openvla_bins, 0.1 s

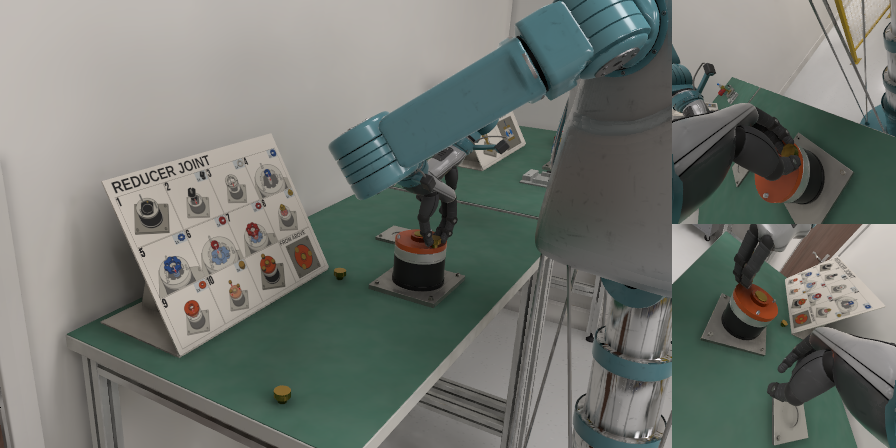R 214 -31 1460, -2 93 35, -88 15 -45, 10, tips 16 29 124, 15 65 126, 7 43 74. L 184 25 1272, -3 93 36, -77 21 -60, 16, tips 18 -32 123, 24 -63 125, 6 -62 124. Base. Camera 589, 3 -93 -36

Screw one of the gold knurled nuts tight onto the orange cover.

128 128 128 128 128 128 28 128 128 128 128 128 128 128 128 128 128 128 127 128 136 131 2 128 128 128 128 128 128 128 128 128 128 128 128
